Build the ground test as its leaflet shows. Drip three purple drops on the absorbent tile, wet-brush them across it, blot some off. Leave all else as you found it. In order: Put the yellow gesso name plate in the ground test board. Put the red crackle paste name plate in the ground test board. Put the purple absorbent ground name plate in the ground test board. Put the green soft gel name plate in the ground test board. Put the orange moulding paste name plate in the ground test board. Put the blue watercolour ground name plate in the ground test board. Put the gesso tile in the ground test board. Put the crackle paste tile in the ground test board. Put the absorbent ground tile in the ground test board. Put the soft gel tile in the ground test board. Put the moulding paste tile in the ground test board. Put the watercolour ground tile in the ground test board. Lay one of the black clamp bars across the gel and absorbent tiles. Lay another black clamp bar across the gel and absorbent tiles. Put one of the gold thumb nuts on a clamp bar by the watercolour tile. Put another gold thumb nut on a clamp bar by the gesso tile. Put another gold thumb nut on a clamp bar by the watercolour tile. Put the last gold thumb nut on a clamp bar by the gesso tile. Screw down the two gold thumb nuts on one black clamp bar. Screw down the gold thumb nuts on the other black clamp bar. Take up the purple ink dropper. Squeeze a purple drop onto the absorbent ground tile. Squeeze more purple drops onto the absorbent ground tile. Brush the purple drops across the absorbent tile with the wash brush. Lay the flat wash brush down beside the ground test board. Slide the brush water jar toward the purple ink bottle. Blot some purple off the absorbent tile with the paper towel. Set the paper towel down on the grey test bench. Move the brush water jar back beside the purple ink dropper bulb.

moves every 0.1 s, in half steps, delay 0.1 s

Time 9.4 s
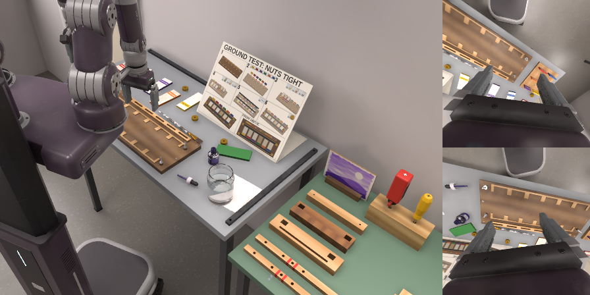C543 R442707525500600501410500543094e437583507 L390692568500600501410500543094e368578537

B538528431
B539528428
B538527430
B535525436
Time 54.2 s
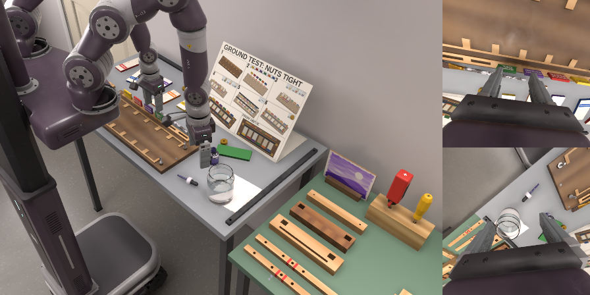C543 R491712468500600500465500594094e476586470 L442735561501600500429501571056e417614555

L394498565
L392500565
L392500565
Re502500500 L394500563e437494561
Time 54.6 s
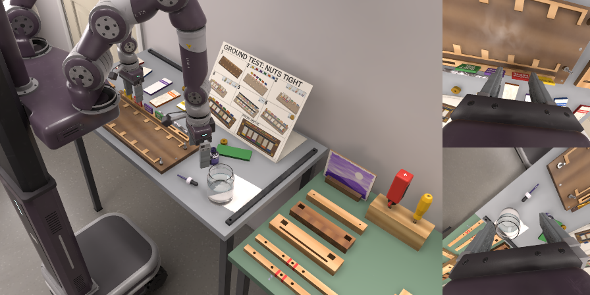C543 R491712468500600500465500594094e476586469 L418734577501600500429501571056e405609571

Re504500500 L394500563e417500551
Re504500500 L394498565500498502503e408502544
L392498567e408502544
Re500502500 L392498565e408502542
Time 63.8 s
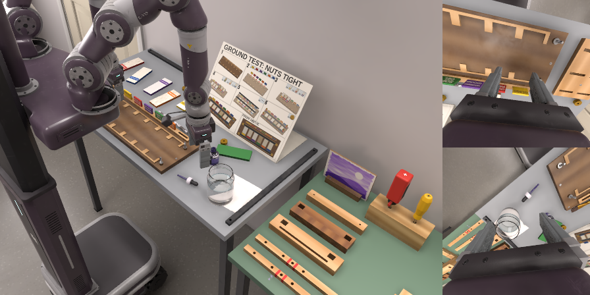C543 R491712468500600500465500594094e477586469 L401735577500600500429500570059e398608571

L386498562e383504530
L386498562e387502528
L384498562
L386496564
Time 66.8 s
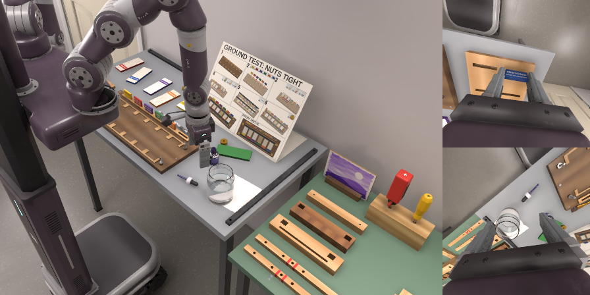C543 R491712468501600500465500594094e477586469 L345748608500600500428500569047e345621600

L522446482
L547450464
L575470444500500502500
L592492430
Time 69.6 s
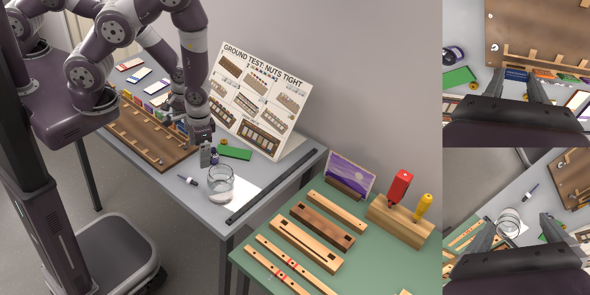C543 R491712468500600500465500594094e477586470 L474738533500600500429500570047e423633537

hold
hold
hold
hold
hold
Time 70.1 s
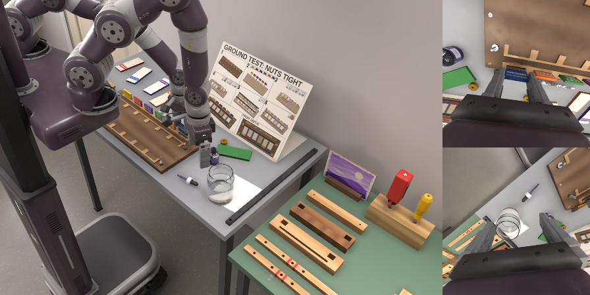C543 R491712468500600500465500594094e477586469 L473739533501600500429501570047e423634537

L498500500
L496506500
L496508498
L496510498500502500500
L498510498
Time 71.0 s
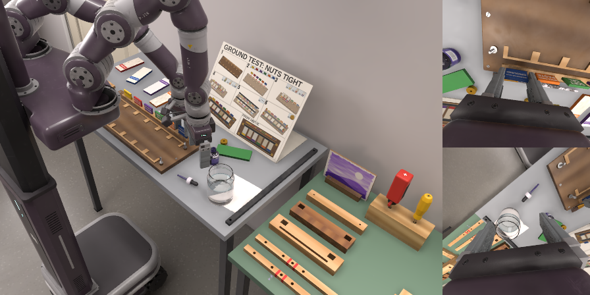C543 R491712468500600500465500594094e477586469 L473743533501600500429500571047e423637536

hold
L496494500
hold
hold
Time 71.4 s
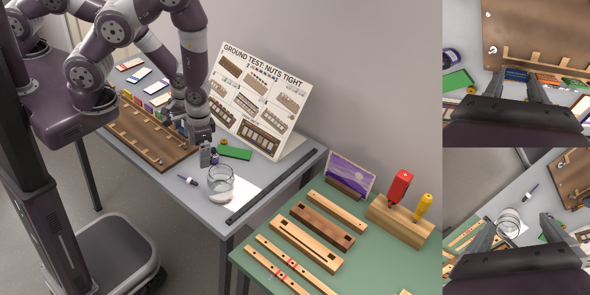C543 R491712468500600500465500594094e477586469 L473742533501600500429501571047e423637536

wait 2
L496500500
hold
L496502500
L494504499
hold
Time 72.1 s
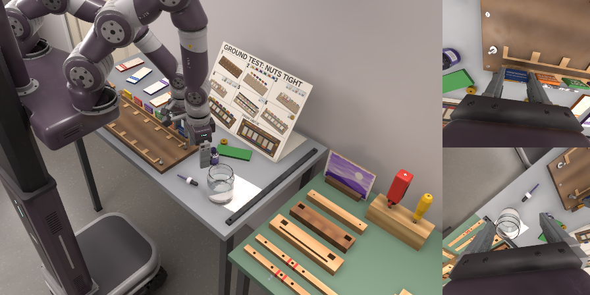C543 R491712468500600500465500594094e477586469 L473743533501600500429501571047e423637536

L494502499
L494502499
L494502499
hold
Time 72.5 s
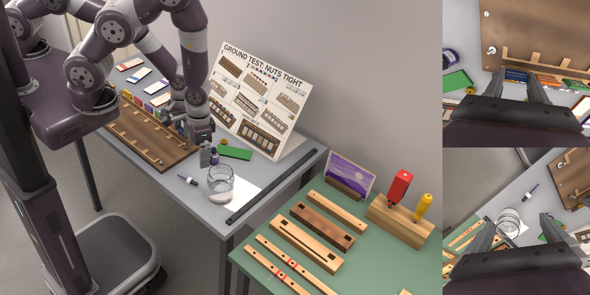C543 R491712468500600500465500594094e477586469 L473744533501600500429501570047e423637536

L496500498
hold
L496500500
hold
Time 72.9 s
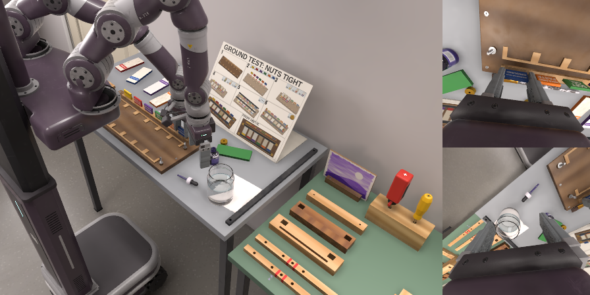C543 R491712468500600500465500594094e477586469 L473744533501600500429501570047e423638536

hold
R494502522500498500500 L496498498500500500510
R490508547500494500496 L496494498500500500509
R485514575500492500500 L496474500
R482518597500490500497 L492452505
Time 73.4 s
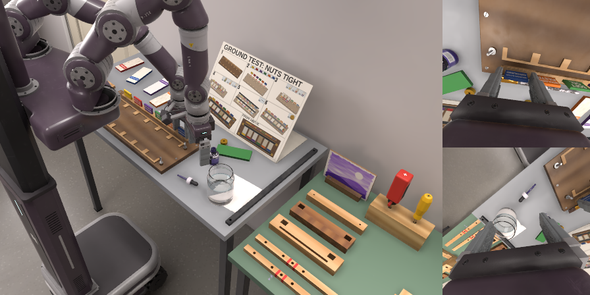C543 R490713473500600500463500593091e478587473 L473744533501600500429500570056e423637536

R482522613500486498500 L462444523500496500500
R481522623500484498497 L430448542500492500500
R481520627502486500500 L405460558500490502500
R483518625502486500497 L394472563500490502500
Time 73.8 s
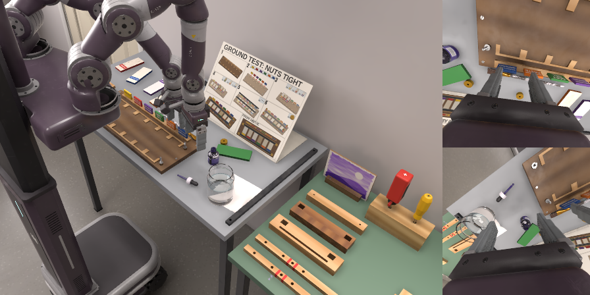C543 R486719495501600499455501589085e479592494 L466734537502600500427501568056e419624539

R488514611502488500500 L403480556500492502500
R494512598502490500500 L415484549502492502500
R494512594502490500497 L422486545502492502500
R489516605502488500500 L409484552502492502500
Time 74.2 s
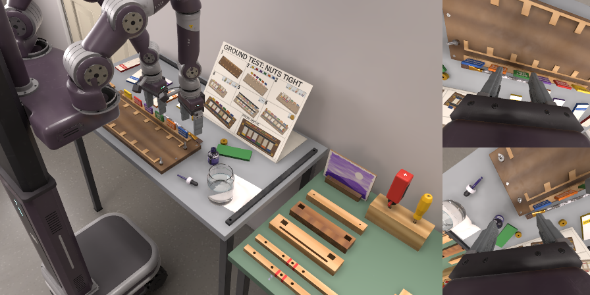C543 R482724518500600500448500585082e475597513 L446729550502600500423501564056e409613546

R486518621500486498497 L394480563502490502500
R481522631500484498500 L386480568500488502500
R479524631502486498500 L386480568500488502500
R477526628502486500500 L386480568502488502500
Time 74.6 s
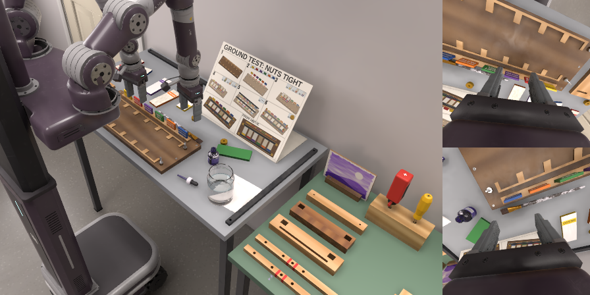C543 R480729542500600500439501580076e467604529 L426726562501600500419501558056e399604555

R479526627502486500495 L388480567502490502500e432474544
R479526627504484500500 L388480567502490502500e430476544
R479526623504486500500 L388478567502488502500
R483526609502488500500 L388478567502488502500e436474549
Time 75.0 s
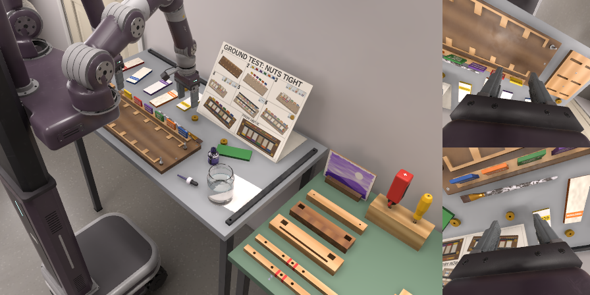C543 R476735569500600500432501573071e458616541 L402722577501600500414501552056e384598564

R486528589502490500500 L388480567502488504500e434478548
R491532555 L388480567502490504500e430482542
R496532522504496500497 L388480567502490504500e427488534
R500520504 L388478567502488504500
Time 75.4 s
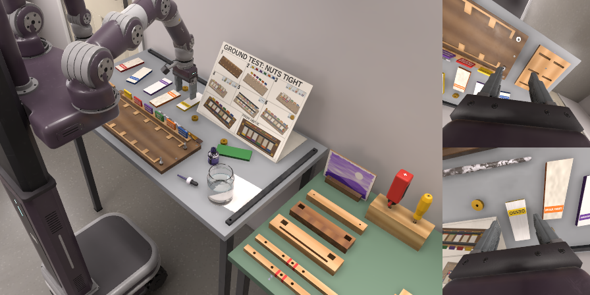C543 R473741588500600499427501568071e453630547 L379718591501600500410501544056e370593575

L388478565502488504500
L394478563502490502500
L405482556502492502500
L428486542502492504500
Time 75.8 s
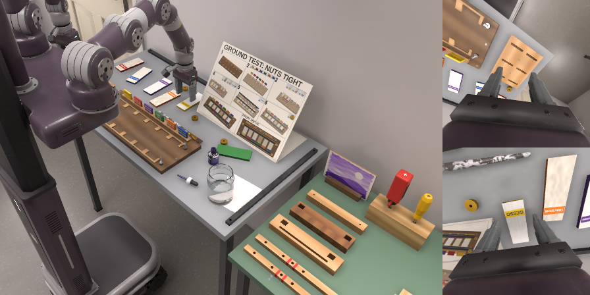C543 R473744589500600501426500567068e453633548 L356713605502600500407501537056e354591580

L452490526
L475492514
hold
hold
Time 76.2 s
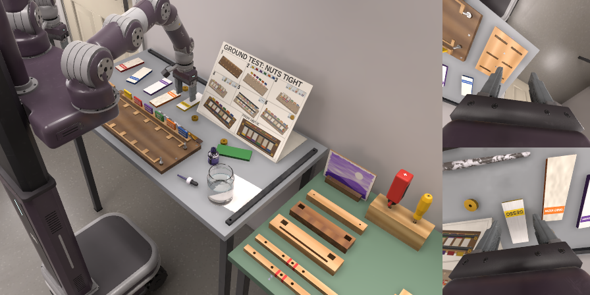C543 R473744589500600501426500567068e454633548 L345711612501600500406500534056e348591582

hold
hold
hold
R502498496 L502498496
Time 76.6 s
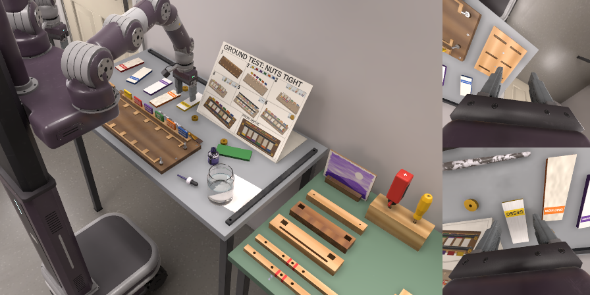C543 R473744589500600501426500567068e453633548 L345711612500600501406500534056e348591582

L503498494
hold
hold
L500498498
R500504498
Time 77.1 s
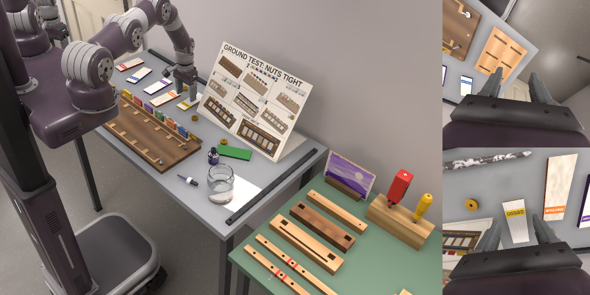C543 R473744589500600501426500567068e454633548 L345711612500600501406499534056e348591582

R502524496
R504546496498500498500
R502550496
R500542498
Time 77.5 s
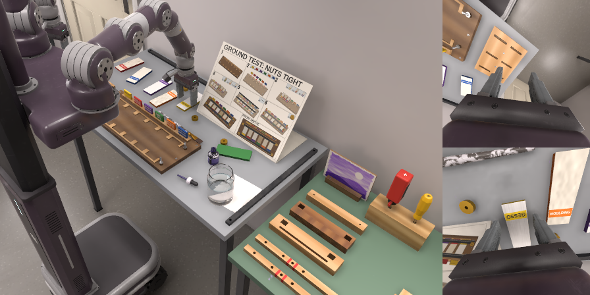C543 R474750589501600500426501567068e454638548 L345711612500600501406499534056e348591582

R500522498502500500500
R498506496502500500460
R500498498502500500460
R500498498500500500460
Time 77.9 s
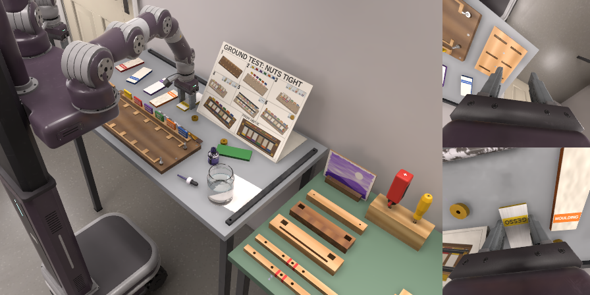C543 R474755589501600500426500567049e454644548 L345711612500600501406499534056e348591582

R500498498500500500490
R500494498500500500490
R500474498500500500490
R496450498
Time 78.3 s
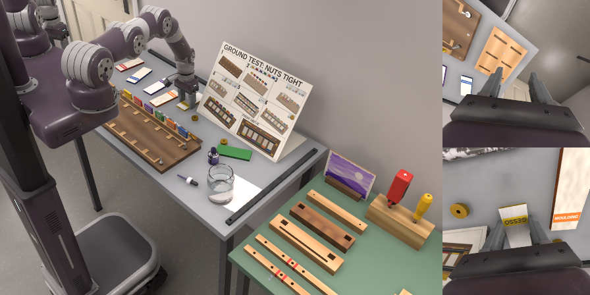C543 R474754589501600500426501567049e454644548 L345711612500600501406499534056e348591582

R476426496
R452416494
R414438491
R383470488498502502500
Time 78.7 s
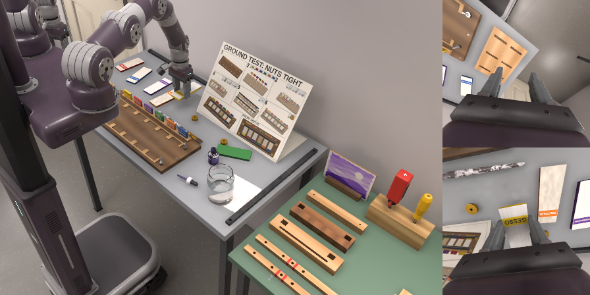C543 R467739589501600501426500567049e451629548 L345711612500600501406499534056e348591582

R369490483
R367494478500502502500
R368494467
R371494455500502502500
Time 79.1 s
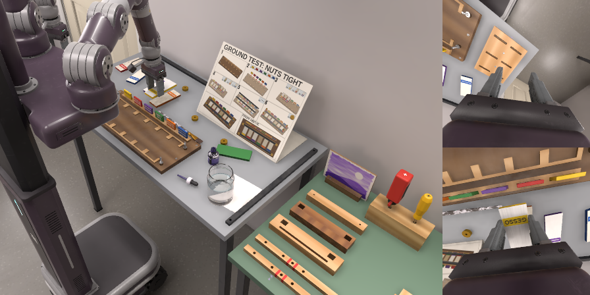C543 R439737585501600500427501568049e435619551 L345711612500600501406499534056e348591582

R372494453500504502500
R371496457
R371498461
R375502463
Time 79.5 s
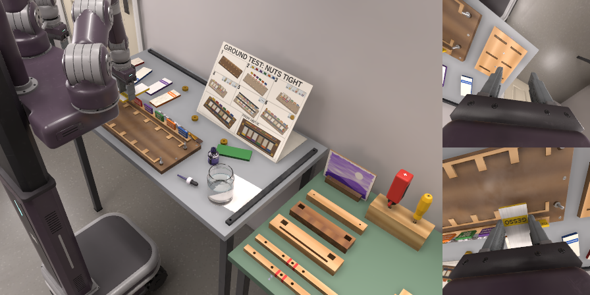C543 R412736577501600501428500570049e416614551 L345711612500600501406499534056e349591582

R394520469
R420538477
R455544488
R484540495
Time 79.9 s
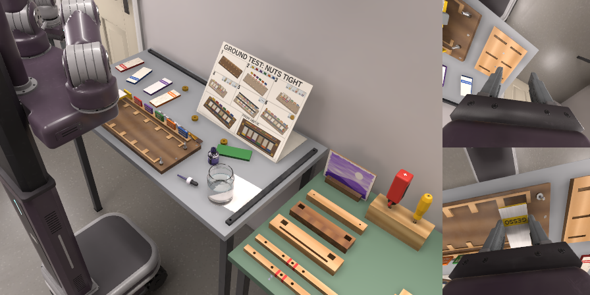C543 R392742572501600500428501570049e399617549 L345711612500600501406499534056e349591582

R498524496
hold
hold
hold
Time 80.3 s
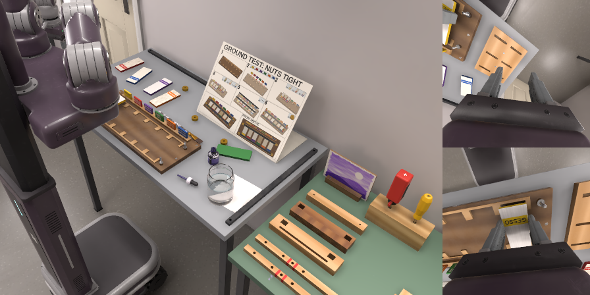C543 R391746572500600500428500570049e397622550 L345711612500600501406499534056e349591582

hold
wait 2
R500502498
R500506498500502500500
R500510498
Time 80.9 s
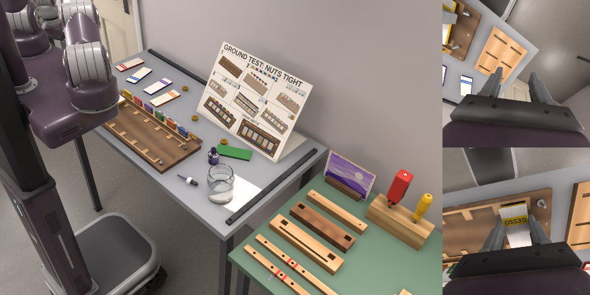C543 R391746572500600500428500570049e397623550 L345711612500600501406499534056e349591582

R500510498
R500510496
R500508496
R500508498
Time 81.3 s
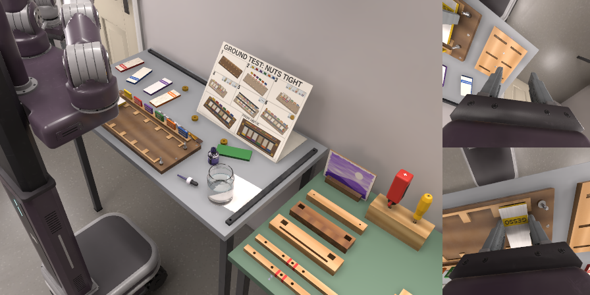C543 R391749571500600500429500570049e397625550 L345711612500600501406499534056e349591582

R500506498
R500506498
hold
R500498498
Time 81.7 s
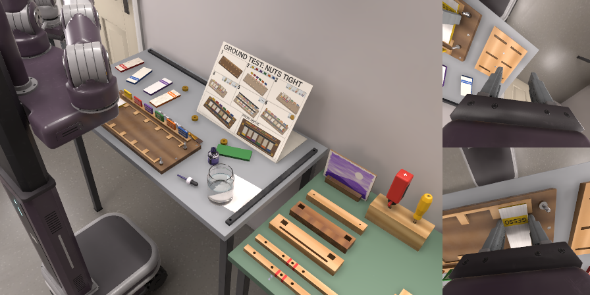C543 R391750571500600500429500570049e397626550 L345711612500600501406499534056e349591582

hold
hold
hold
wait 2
R500498498500500500510 L515506511500504500500
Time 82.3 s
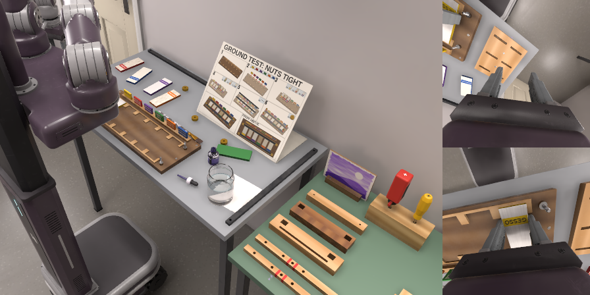C543 R391750571500600500429500570049e397626550 L345711612500600501406499534056e349591582

R500494498500500500506 L534514529500508500503
R500476498 L552524549500514500500
R507456493 L567530564500516498500
R530446473500502500500 L580536575502520498500
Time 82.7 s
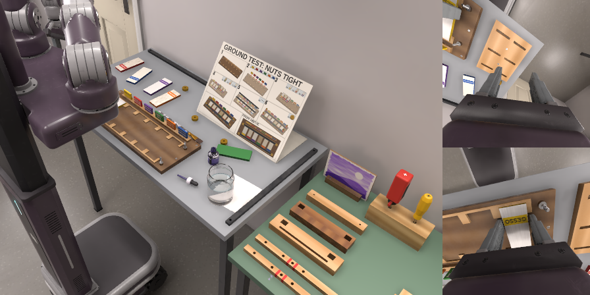C543 R391748571500600500429500570055e397625550 L351714618499600500408499539059e352595587

R554448451500504500500 L584538577502522498504
R568462438500506500500 L580536573502520498500
R570478436500506500500 L573530566502518498500
R570484436498506500500 L565528562502516498500
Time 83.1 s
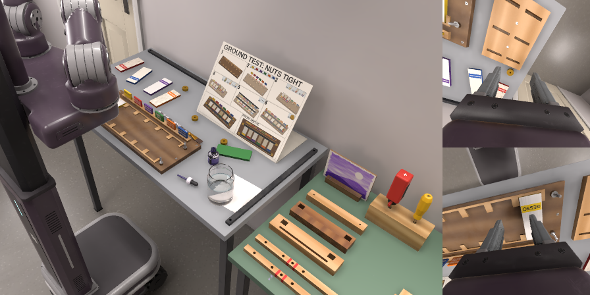C543 R402738562500600501431499573055e406611548 L370723636500600500415500553063e364609600

R568486438498506500500 L561528557502516498500
R565486439498508500500 L561528557502516498500
R570484436500508500500 L567530562502516498504
R583480427500510498500 L576534573502518498500
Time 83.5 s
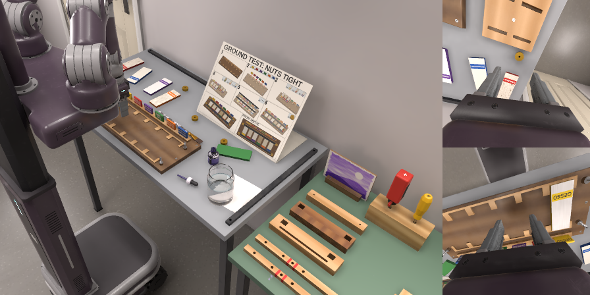C543 R415735550499600501434499575055e415608547 L381729647500600500421500562063e370617605

R593476422498512498500 L578538573502520500500
R597476420498514498500 L571540566504518500500
R597474418498514498500 L552538549504514498500
R598474416498516498500 L528536525
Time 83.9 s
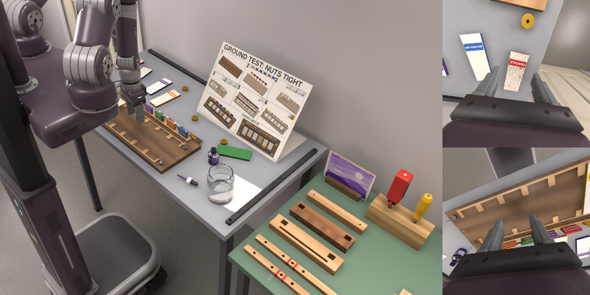C543 R433731535499600501441499581055e436604542 L397737662499600499430500572067e379636611

R596472416498516498500 L509526507
R592472414498516498500 L500512498
R590472413498514498500 L500500498
R588474409498514498500
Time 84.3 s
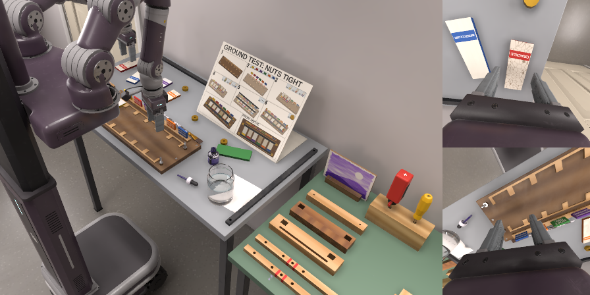C543 R454725518499600501450499587055e461599526 L401743665500600500433500574067e380646612

R583474405498512498500
R579474402498510498500
R577474400498510498500
R573476398496510498500
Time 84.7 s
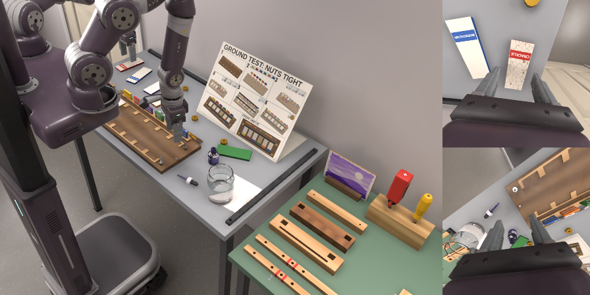C543 R471719498499600501458498591055e476592499 L401743665500600501433500574067e380646612

R567476399496508498500
R560478407498506498500
R549482424500506498500
R535488445
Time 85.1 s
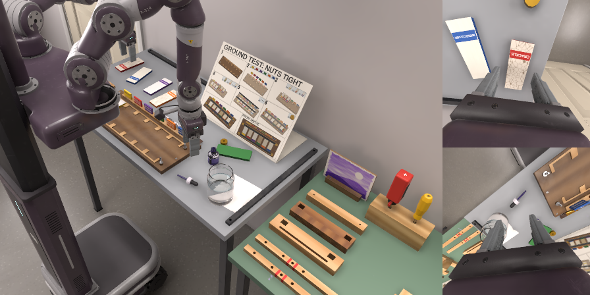C543 R486714477500600500463500593055e478587476 L401743665500600501433500574067e380646612

R519494466500502500500
R508498483
R501498494
R500498498
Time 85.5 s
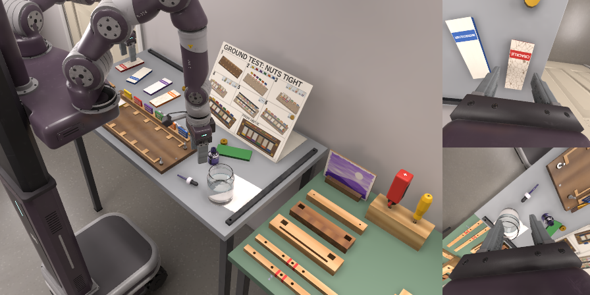C543 R491713469500600500465500594055e477587470 L401743665500600501433499574067e380646612

hold
hold
L498524504
Re502500502 L497548506e499556506
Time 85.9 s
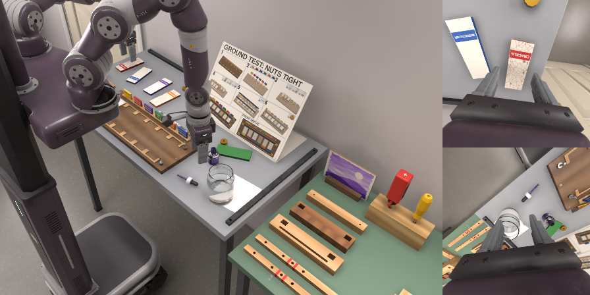C543 R491713468500600500465500594055e477587470 L401743665500600501433499574067e380646612

Re502498500 L496554504e500558504
Re504500500 L498542502500500500500e500546502
L498524498
L498506498500500500460
